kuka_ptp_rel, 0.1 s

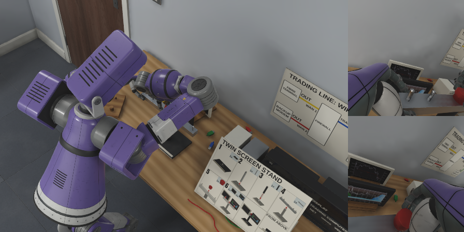R joints 134 26 -114 125 75 -97 143, 430 -102 1016, 0 0 -100, 68 -73 0, 42, tips 15 18 124, 23 75 125, 7 76 125, -10 40 65. L joints 46 45 -32 116 72 -46 45, 463 42 983, -16 -80 -57, -98 20 0, 28, tips 15 -25 124, 21 -68 125, 4 -69 125, -12 -63 122. Torso joints 458. Base. Camera -533 -695 2320, 55 32 -77, 54 -84 3

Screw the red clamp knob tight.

R: PTP_REL {A1 0.57, A2 3.92, A3 -0.88, A4 2.83, A5 -5.11, A6 5.00, A7 -9.33}
R: GRIP(42.7)
L: GRIP(13.3)
L: SET_thumb({thumb_x 0.0, thumb_y 1.0, thumb_z 0.0})
L: SET_index({index_x 0.2, index_y -1.3, index_z 0.2})
